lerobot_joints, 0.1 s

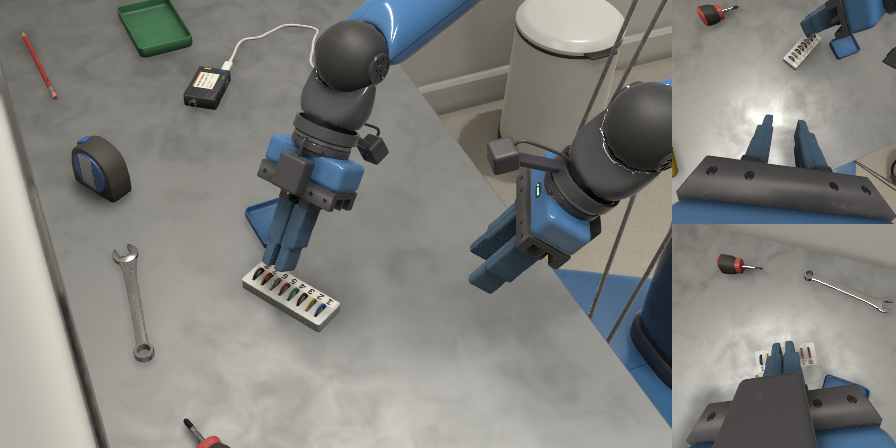R joints -27 21 65 5 -51 -5, 615 76 69, 48 32 -82, 52 -85 -3, 6. L joints 10 -15 117 20 -78 141, 440 202 116, 45 -26 -85, -49 -87 1, 32. Torso joints 770. Camera 844 785 854, -27 -66 -70, -93 37 1
{"right_j1.pos": -27.2, "right_j2.pos": 21.5, "right_j3.pos": 64.7, "right_j4.pos": 4.7, "right_j5.pos": -51.4, "right_j6.pos": -5.4, "right_grip.pos": 6, "left_j1.pos": 9.6, "left_j2.pos": -14.6, "left_j3.pos": 117.0, "left_j4.pos": 19.9, "left_j5.pos": -77.7, "left_j6.pos": 141.3, "left_grip.pos": 34, "t1.pos": 770.4}

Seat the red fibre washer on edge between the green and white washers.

{"right_j1.pos": -27.0, "right_j2.pos": 18.0, "right_j3.pos": 75.5, "right_j4.pos": 4.4, "right_j5.pos": -58.8, "right_j6.pos": -5.0, "right_grip.pos": 42, "left_j1.pos": 9.6, "left_j2.pos": -14.7, "left_j3.pos": 117.1, "left_j4.pos": 19.8, "left_j5.pos": -77.7, "left_j6.pos": 141.4, "left_grip.pos": 34, "t1.pos": 770.4}
